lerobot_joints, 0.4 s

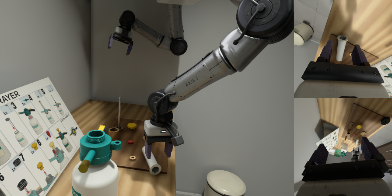R joints -22 14 -1 140 34 -101 -90, 262 -195 375, 16 39 -91, -92 -27 -28, 94. L joints -38 38 -25 98 15 -48 -43, 63 338 96, 0 -1 -100, 98 22 0, 56. Torso joints 707. Base. Camera 134 919 450, -3 -96 -29, -100 1 8
{"right_j1.pos": -21.8, "right_j2.pos": 13.7, "right_j3.pos": -1.3, "right_j4.pos": 139.6, "right_j5.pos": 34.3, "right_j6.pos": -100.6, "right_j7.pos": -90.2, "right_grip.pos": 100, "left_j1.pos": -38.0, "left_j2.pos": 38.4, "left_j3.pos": -25.2, "left_j4.pos": 98.2, "left_j5.pos": 14.5, "left_j6.pos": -47.8, "left_j7.pos": -43.4, "left_grip.pos": 59, "t1.pos": 706.6, "forward.pos": 0.0, "left.pos": 0.0, "turn_left.pos": 0.0}

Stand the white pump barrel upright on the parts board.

{"right_j1.pos": -21.8, "right_j2.pos": 13.7, "right_j3.pos": -1.3, "right_j4.pos": 139.6, "right_j5.pos": 34.3, "right_j6.pos": -100.6, "right_j7.pos": -90.2, "right_grip.pos": 100, "left_j1.pos": -36.4, "left_j2.pos": 36.5, "left_j3.pos": -25.5, "left_j4.pos": 94.1, "left_j5.pos": 14.0, "left_j6.pos": -45.7, "left_j7.pos": -43.1, "left_grip.pos": 59, "t1.pos": 706.7, "forward.pos": 0.0, "left.pos": 0.0, "turn_left.pos": 0.0}
